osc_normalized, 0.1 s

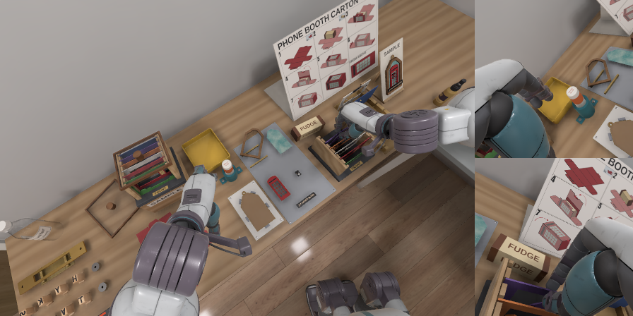R 678 42 101, 11 5 -99, 97 22 11, 0, tips 21 45 153, 25 68 155, 9 56 78. L 469 475 240, 0 0 -100, -100 0 0, 119, tips 21 14 152, 30 -130 154, 6 -130 154. Base. Camera 346 375 790, 39 4 -92, -13 -99 -10

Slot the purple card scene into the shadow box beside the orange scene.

[0.001, 0.000, 0.012, 0.000, 0.000, 0.000, 0.99, 0.000, 0.003, 0.006, 0.000, -0.002, 0.006, 0.000, 0.000, 0.013, 0.000, 0.000, 0.000, 0.000, 0.000, 0.000, -1.00, 0.000, 0.000, 0.000, 0.000, 0.000, 0.000, 0.000, 0.000, 0.000, 0.000, 0.000, 0.000]
